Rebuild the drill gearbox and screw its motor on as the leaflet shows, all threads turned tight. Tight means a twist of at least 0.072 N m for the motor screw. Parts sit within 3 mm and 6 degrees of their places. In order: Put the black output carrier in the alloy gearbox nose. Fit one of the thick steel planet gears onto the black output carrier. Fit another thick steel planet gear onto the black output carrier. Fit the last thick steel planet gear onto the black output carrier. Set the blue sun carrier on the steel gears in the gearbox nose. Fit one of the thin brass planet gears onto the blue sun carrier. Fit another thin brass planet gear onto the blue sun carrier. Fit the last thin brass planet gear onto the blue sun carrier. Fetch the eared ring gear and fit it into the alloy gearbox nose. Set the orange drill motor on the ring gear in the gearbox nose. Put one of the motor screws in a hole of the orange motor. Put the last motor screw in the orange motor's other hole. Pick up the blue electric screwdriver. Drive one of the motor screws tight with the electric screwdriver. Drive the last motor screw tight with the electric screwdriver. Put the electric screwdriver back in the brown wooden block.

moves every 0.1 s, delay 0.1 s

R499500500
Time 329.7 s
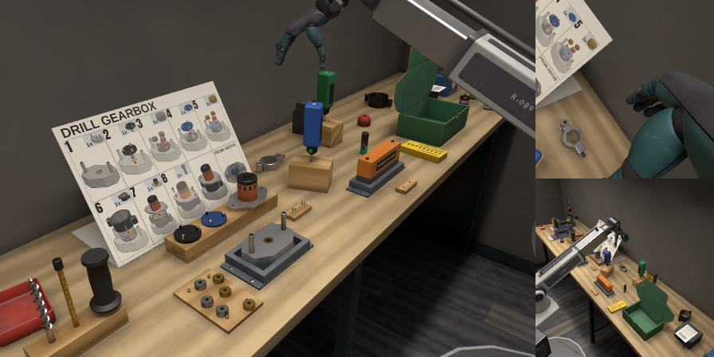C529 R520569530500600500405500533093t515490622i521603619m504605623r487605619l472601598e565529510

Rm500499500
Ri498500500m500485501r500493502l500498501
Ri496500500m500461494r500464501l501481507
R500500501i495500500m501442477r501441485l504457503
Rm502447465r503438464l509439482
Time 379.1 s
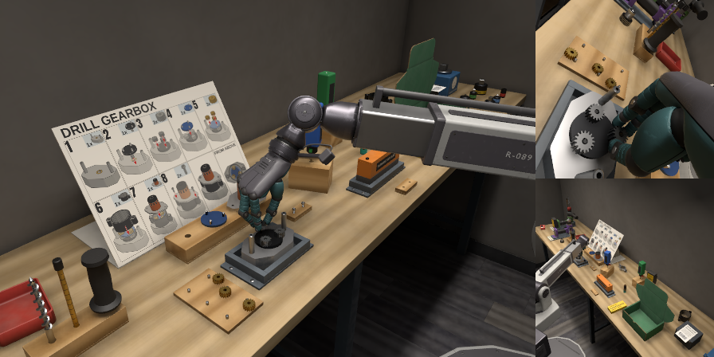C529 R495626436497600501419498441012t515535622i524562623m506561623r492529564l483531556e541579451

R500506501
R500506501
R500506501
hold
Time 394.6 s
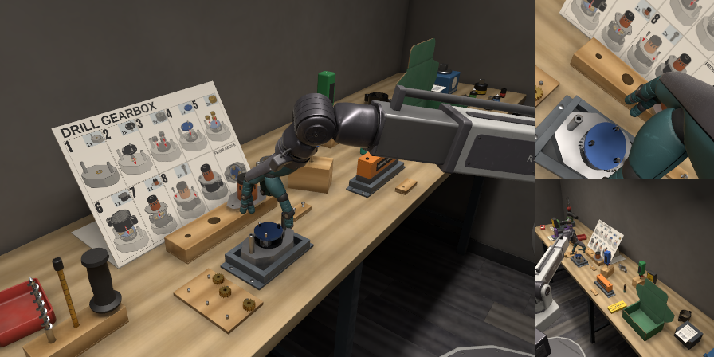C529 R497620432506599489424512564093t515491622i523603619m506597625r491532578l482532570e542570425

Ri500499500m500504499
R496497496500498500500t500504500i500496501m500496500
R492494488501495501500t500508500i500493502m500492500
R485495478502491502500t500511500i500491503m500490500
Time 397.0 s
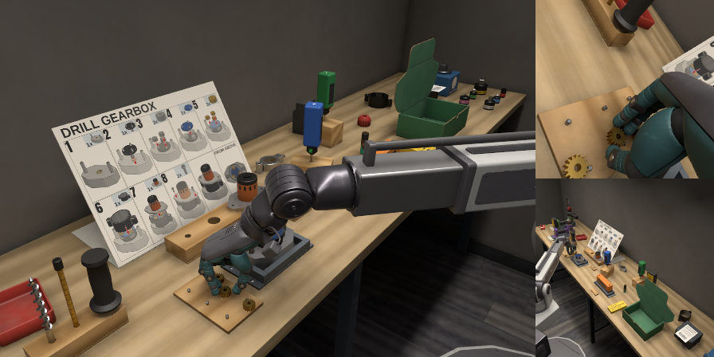C529 R479640402501600500401500516019t515529622i524563623m506563623r491532578l481532570e531589406

Rt500504500m500495500
Ri500498500m500495500
Rt500499500i500503500m500495500
Rt500504499i499498500m500498499l501500500
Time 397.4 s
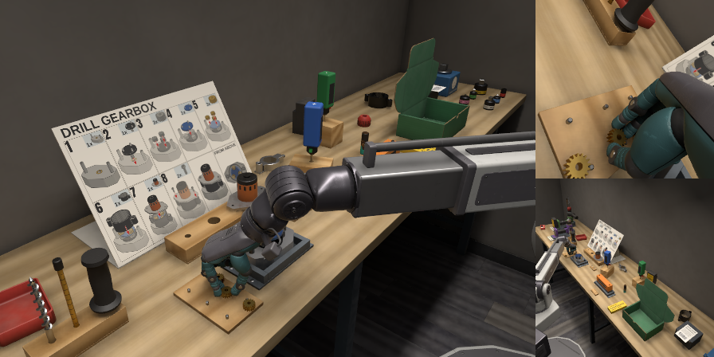C529 R479640402500600500401500516014t515530622i524560622m506559623r491532578l481532571e531589406

Rt501510497i499496499m500497498r500499497l501500497
Ri499495499r500499496l502499496
Rt500506498i500497499r500499496
Rt500507498m500496498r500499496l502499496
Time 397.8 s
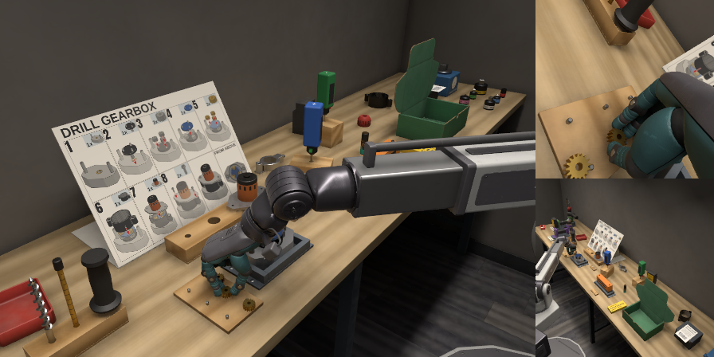C529 R479640402500600500401500516013t516532622i524560622m506559623r492531575l482531567e531589406

Rt500508498i499495499m500495498r500499496l502500496
R500498501t501509497r500499496l501500496
R500495501t501511497i499495499m500494498r500499496l501499496
R500485501500502500500r500499496l500499496
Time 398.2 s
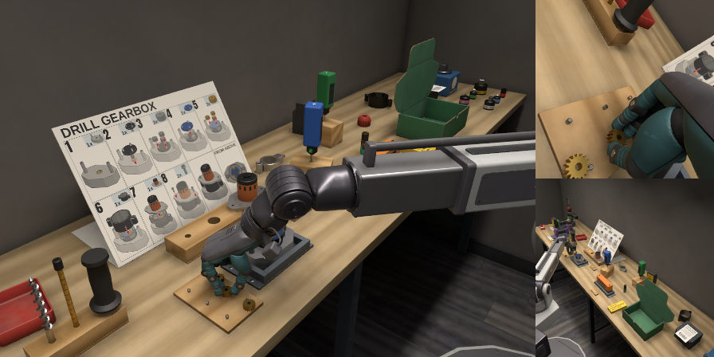C529 R479639402500600500401500516012t515531622i523559622m507558623r492530571l483531562e531588406

R501474502500504500500m499494498r500499496
R504464506499507500500t501512496r500499496
R507457511499510500500i499495499r500500496l501501498
R514460520500511500500t502513496i499494499m500493497r500500496
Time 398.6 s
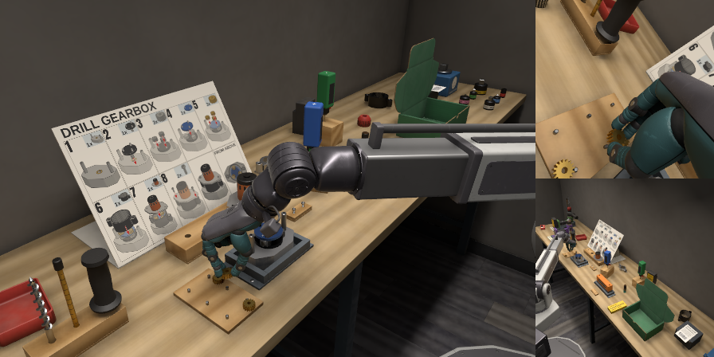C529 R480627404500600500403500524012t515532622i524559622m506558623r492528567l483530559e532580406

R522469529500511501500t502514495
R527482535500511501500r500500497
R528495536500510500500
R524503532501509500500
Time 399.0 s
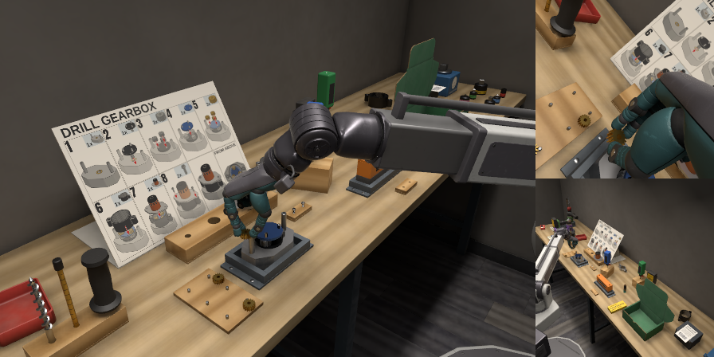C529 R489615416499600499408499539012t515532622i524559622m507558623r492529565l484531557e540570412

R519508526501507500500
R513511518500505499500
R507512510500503499500
R503509504
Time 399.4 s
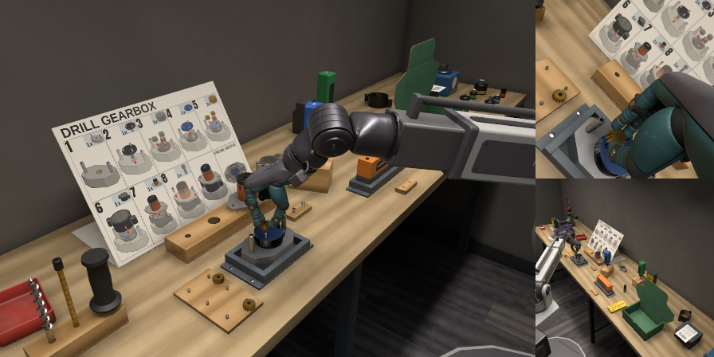C529 R497619426499600500412499548012t515532622i524559622m507558623r492529565l484531557e548572418

R500504502
hold
hold
R500500501
R500502501
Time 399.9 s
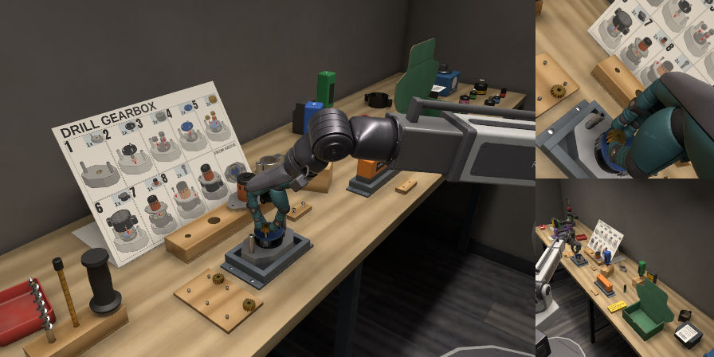C529 R497621426499600500412499548012t515532622i524559622m507558623r492529565l484531557e548574419

R499504501501500499500
R499505501
R499505501
R500505501
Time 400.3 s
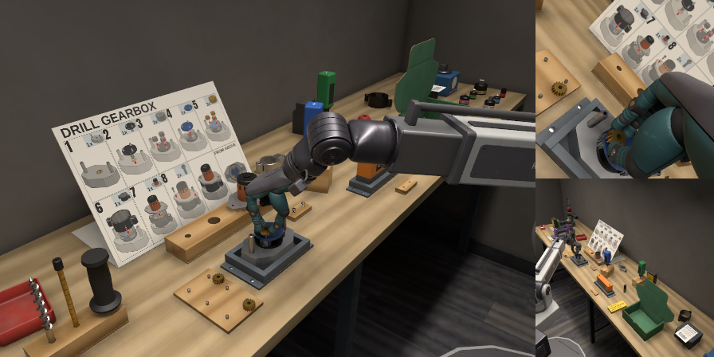C529 R497623426500600501412499548012t515532622i524559622m507558623r492529565l484531557e548576418

R500505501
R500505501
R499505502
hold
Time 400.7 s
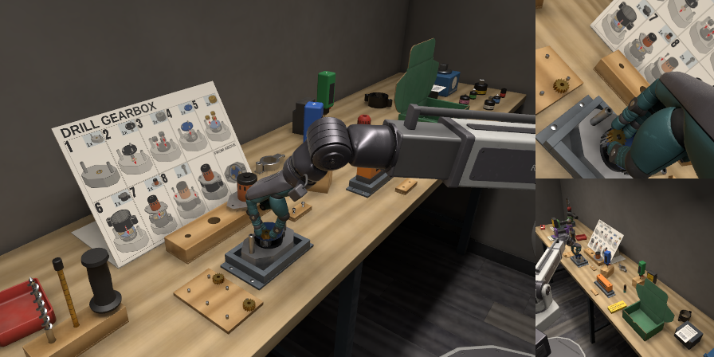C529 R497625426500600501412499548012t515532622i524559622m507558623r492529565l484531557e548577418

hold
R500500501
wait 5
Rt501508498i499497499m499496498r500500499
Rt500501500i500499500m500499500r500500499l500500501
Rt500499500i500501500m500501500r499500500l499500500
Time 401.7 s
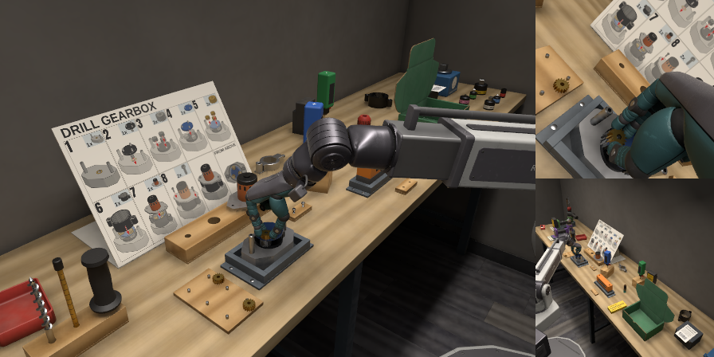C529 R497625426500600501412499548012t515531622i524559622m506558623r492529565l484531557e548577418

Rr499500500l501500500
Rt500500499i500501500m500501499r500500499l501500500
Rt500499500i500502501m500501500r501500500l501500500
Rt500496500i500505501m500505500
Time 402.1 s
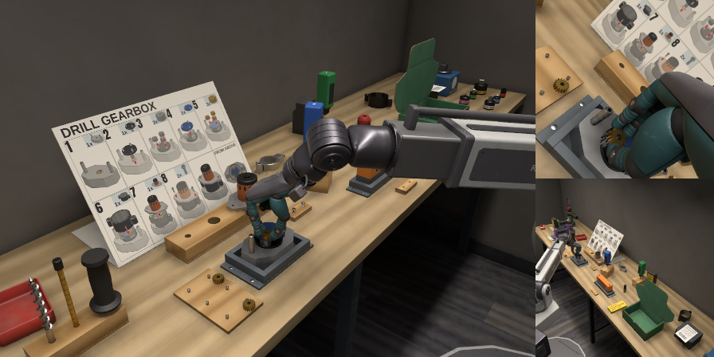C529 R497625426500600501412499548015t515530622i524560622m506559623r492529565l483531556e548577418

Rt500494500i500508501m500509500r499501506l500499505
Rt500496500i500506500r499501506l499500508
Rt500499500m500505500l499500506
Rt500502500m500501500r500501503l499502508
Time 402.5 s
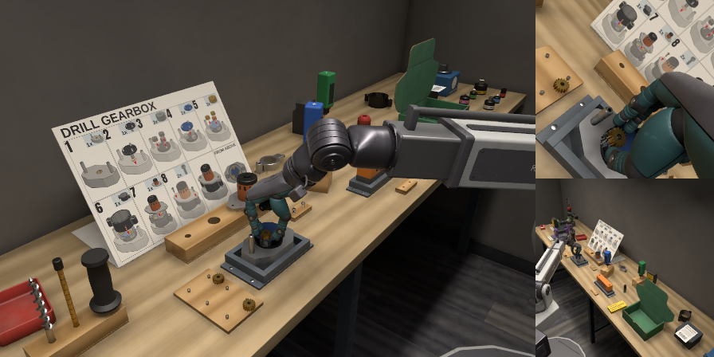C529 R497625426500600501412499548027t515525622i524567623m506567623r492529569l483530560e548577418

Rt500503500r500501503
R500497501r500501503l500501506
R500491501r499501503
R498486497500498500500r499501503l500501502
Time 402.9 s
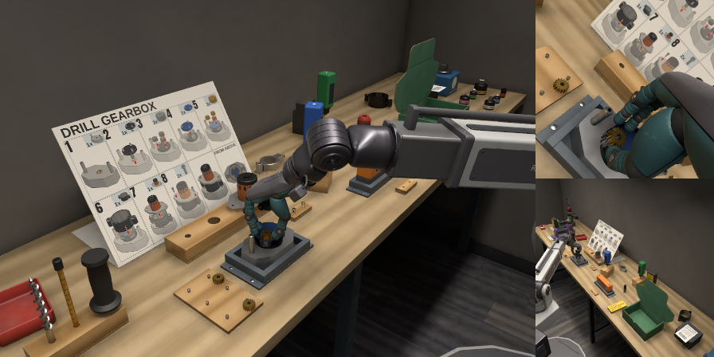C529 R497624426500600501412499548026t515527622i524568623m506568623r492531574l482532567e548577418

R496482486500494500500l500501502
R493483474500490500500t500499500r500500502
R491489462500486499500
R489497456499484499500
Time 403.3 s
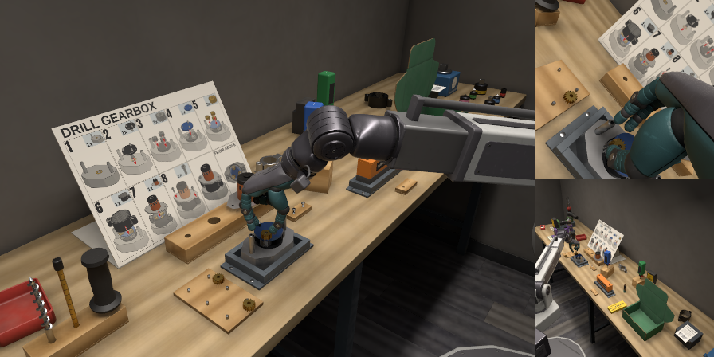C529 R496618420500600502409499541025t515528622i524568623m506568623r491531577l481532570e547571415

R489506455499483500500
R490515460499484500500
R492524469499485500500
R494529480499487500500
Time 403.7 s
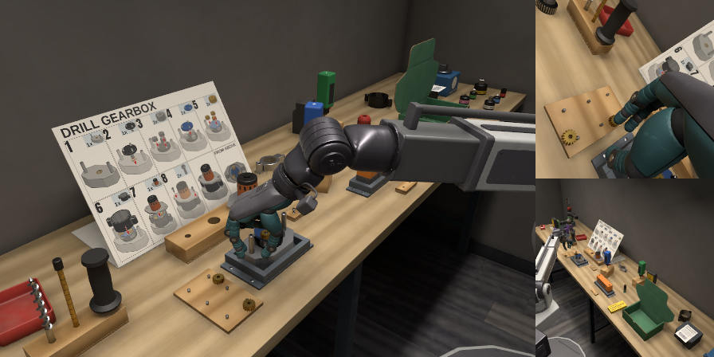C529 R491620401501600502402500518026t515527622i524568623m506568623r491531578l481532570e543573404

R497528490499489500500
R498524496499492500500
R499518499499495500500
R500512501499497500500
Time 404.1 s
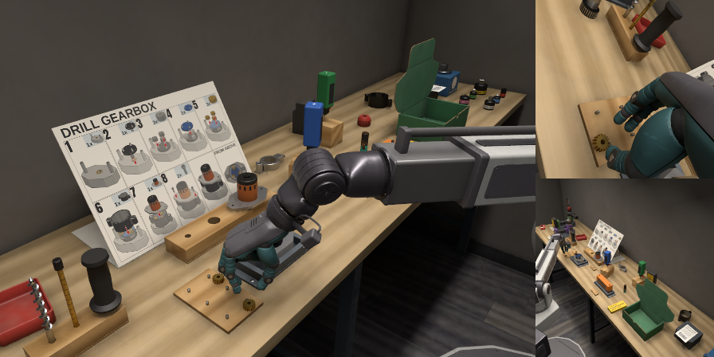C529 R490631394501600501400501501026t515527622i524568623m506568623r491531578l481532570e541582403

hold
hold
hold
R499506501
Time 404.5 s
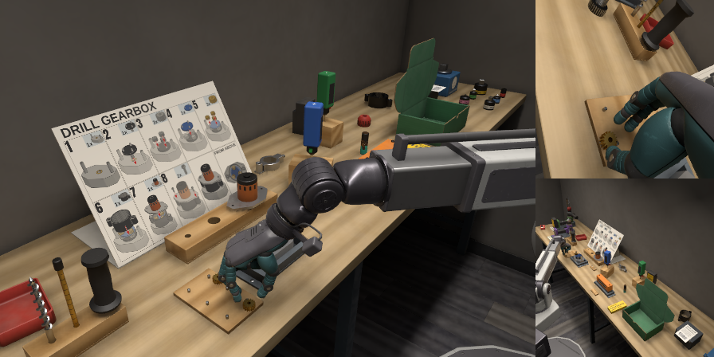C529 R490634394501600501400501498026t515527622i524568623m506568623r491531578l481532570e541585404

R499513501t500502500m500499500
R500513501t500505500i500497500m500495500
R500509501
R500505501t500505500i500497500m500495500
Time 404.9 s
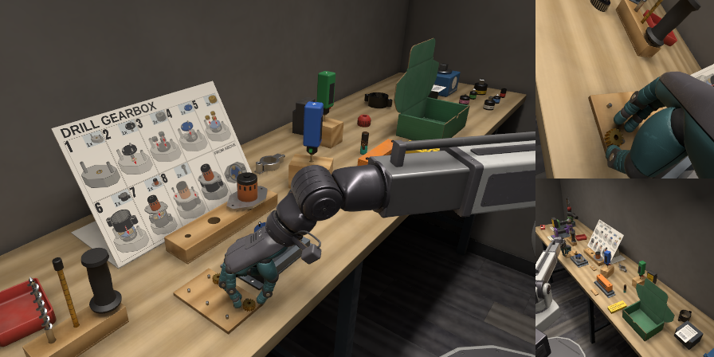C529 R490638394501600501400501499024t515528622i524567623m506567623r491531578l481532570e541588404

Rt500504500i500496500m500495500
Rt500504500m500495500
Rt500499500i500496500m500499500
Ri500496499m500501500
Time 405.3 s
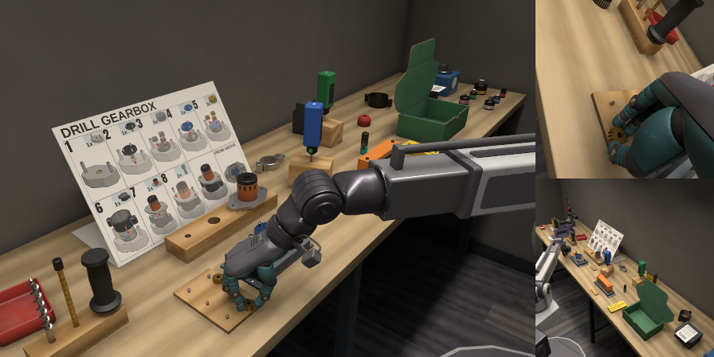C529 R490640394501600500400501499015t515533622i524563623m506561623r491531578l481532570e541589404

Ri500495499
Rt500503499i499500500m500498499
Rt501509498i499499500m500495499r500500498l501500499
Rr500499496l502499496
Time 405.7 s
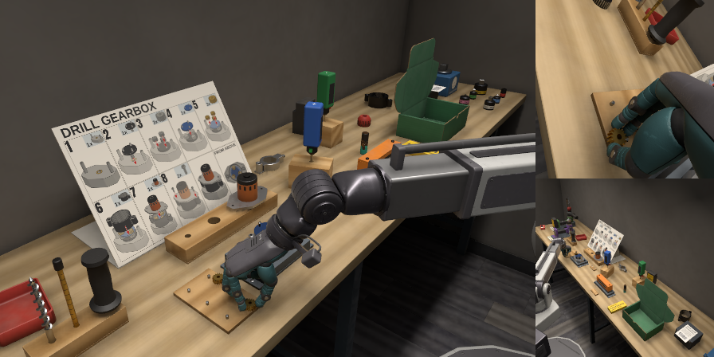C529 R490640394501600500400501499015t515531622i524560622m506562623r491531578l481532570e541589404

Ri500497499
Rt501509497i499495499m499495498r500499496l502499496
Rr500499496l502499496
Rt500510497m499494497r500499496
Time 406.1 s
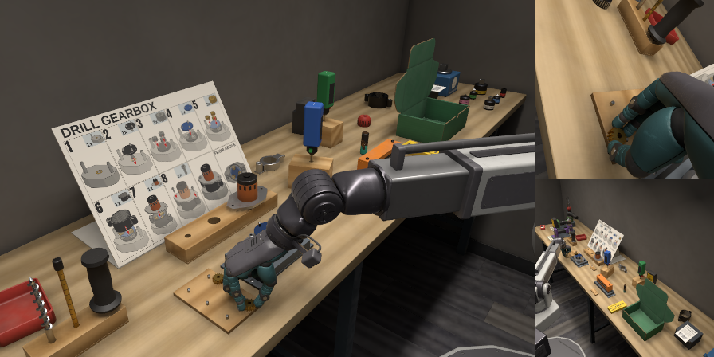C529 R490640394501600501400501499012t515533622i524561623m506560623r492530574l483531566e541589404

Ri499494499r500499496l501499496
Rr500499496l501500496
Rt501511496r500499496
Rr500499496l500500498
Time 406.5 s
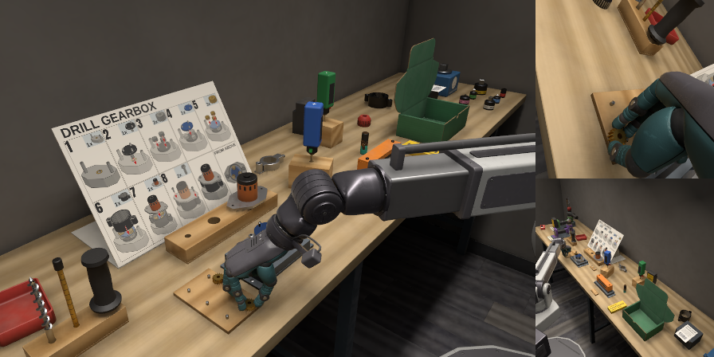C529 R490640394501600500400501499012t515533622i523560622m506560623r492529571l484530561e541589404

Rr500499496l500500498
Rt501512496r500500496
Rm500494498r500500496l500501499
R499497501l500501499
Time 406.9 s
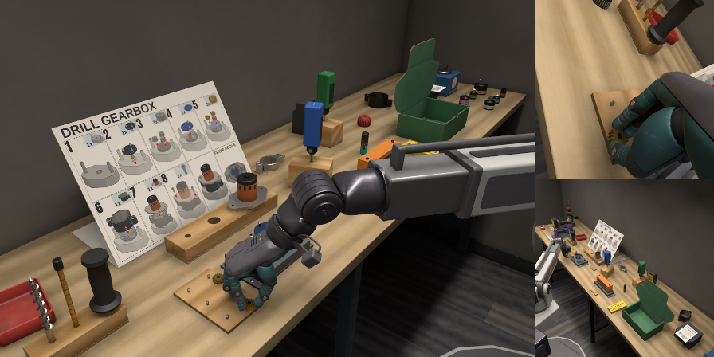C529 R490640394501600500400501499012t515533622i523560622m506560623r492528567l483530558e541589404

R500493501r500500497
R500484502500501500500t501513495
R501475505500502500500
R504467513500503500500i499494499m500493497r500501498
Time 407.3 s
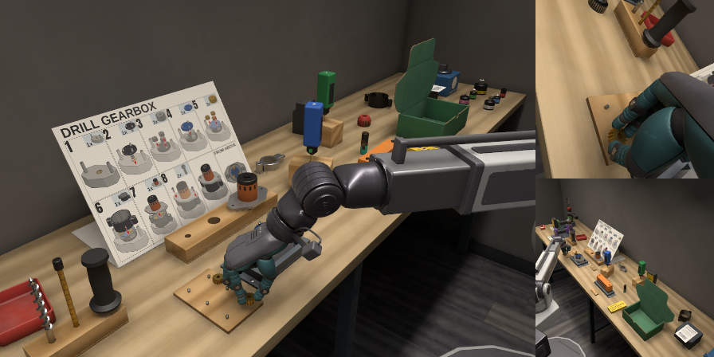C529 R490635394501600501400501500012t515533622i523560622m506560623r492528565l483531556e541586404

R507465521500504500500
R511470531500505500500
R514479539500505500500
R515487544500504500500
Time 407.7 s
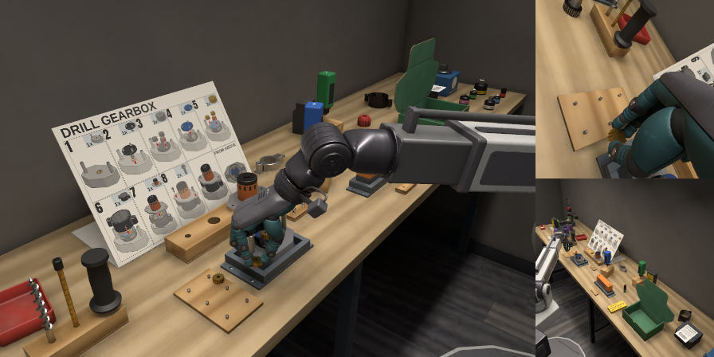C529 R494621405500600500400500506012t515533622i523560622m506560623r492529564l483531556e545575409

R515493544500504500500
R514498542500504500500
R513500537500504500500
R511501531501504499500
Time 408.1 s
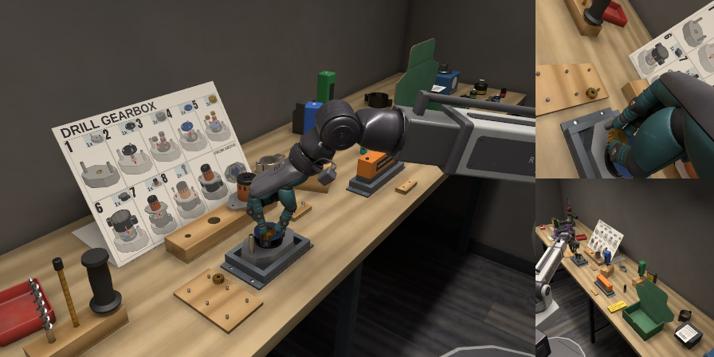C529 R500619423500600500401500512012t515533622i523560622m506560623r492529564l483531556e552572423

R509502526501503499500
R505504519
R503505512500501500500
R501504506
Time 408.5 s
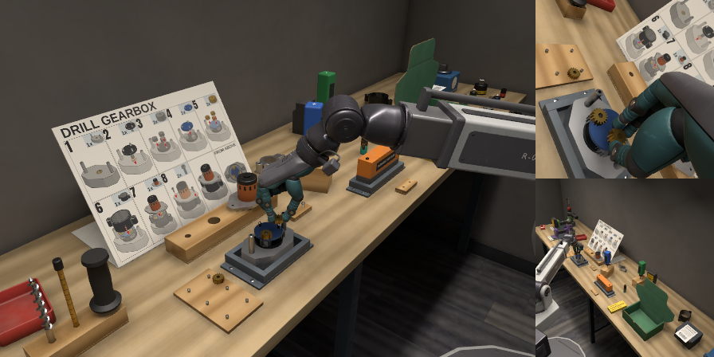C529 R503620432501600500401501515012t515533622i523560622m506560623r492529564l483531556e556573431

hold
R500500501
hold
R500500501
R500502501501500501500
R500504501502500502500
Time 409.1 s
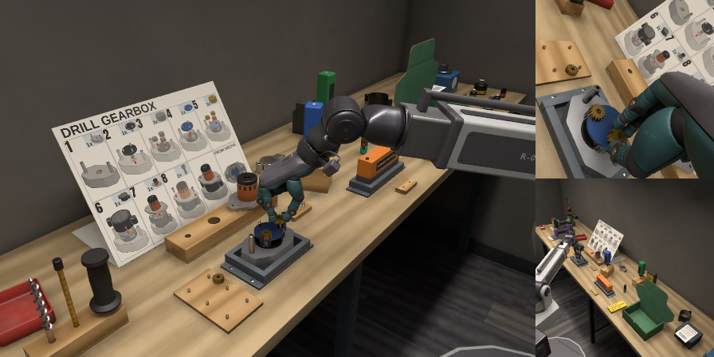C529 R504621433501600500401500516012t515533622i523560622m506560623r492529564l483531556e556574432

R500505501
R500506501
R500506501
R500506501
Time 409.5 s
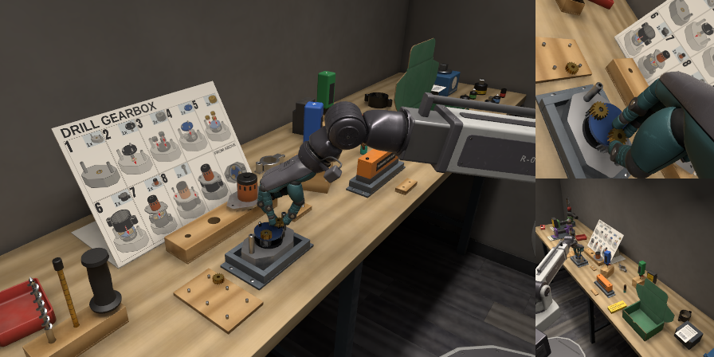C529 R504623433499600502401498516012t515533622i523560622m506560623r492529564l483531556e557576431

R499505501
R499504502
hold
hold
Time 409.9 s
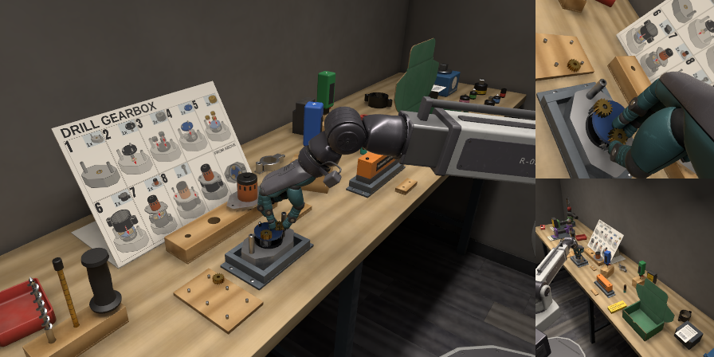C529 R504625433499600502401498516011t515533622i523560622m506560623r492529564l483531556e557578431

Rt501512496
R500501501t500506498i500498499m500497498r500500499
Rt500499500i500501500m500501500r500500499
Rr499500500
Ri500501500m500501500r499500500
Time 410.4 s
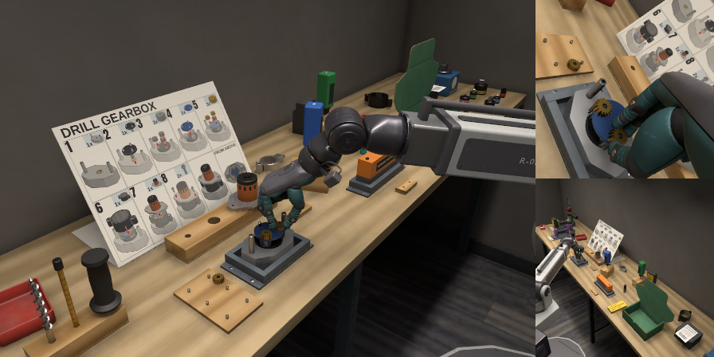C529 R504625433499600502401498516014t515532622i524561622m506561623r492529564l483531556e557578431

Rt500499500i500501500m500501500r500500499
Rt500499500i500502500m500502500r500500499
Rt500495499i500506500m500507500r500500501l500500502
R499500501t500495500m500509500r500501505l500500506
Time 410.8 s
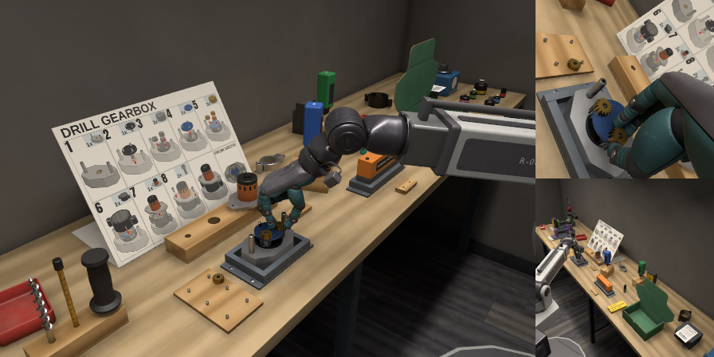C529 R504625433499600502401498516016t515531622i524562623m506561622r492529564l483531556e557578431

Rt500497500m500509500r500501506l500499507
Rl500500506
R500496501m500499500r499500506l500500506
R500490501r499500505l500502508
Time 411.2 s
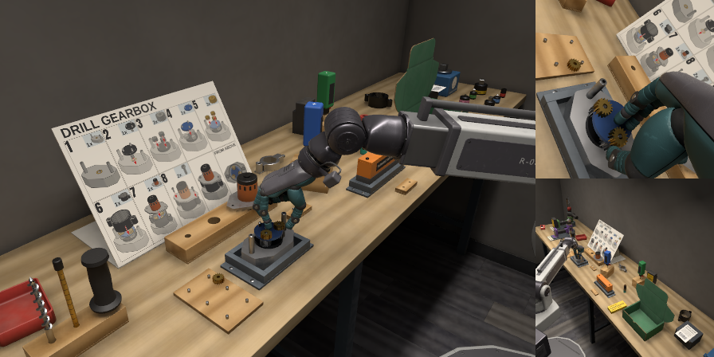C529 R504625433499600502401498516027t514527622i524567623m506571622r492530571l482530563e557578431

R495485498500496500500r499500505
R488482493500491500500i500502500m500501500r500502504
R481485488500487499500t501504499i500499500m500499500r500501501
R477490485500484499500t501500500i500501500m500500501r500501501
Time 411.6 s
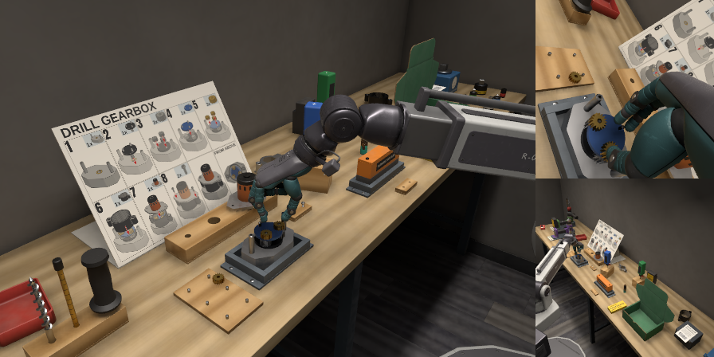C529 R501618431499600502400499507027t514527622i524568623m506569622r491531578l482532570e555573431

R474494483499483500500t501504499i500499500m500498500r500500499
R474497482499483500500t500498500i500501500m500500501r499500500
R474500482499483500500t500498501
R474503483499483500500
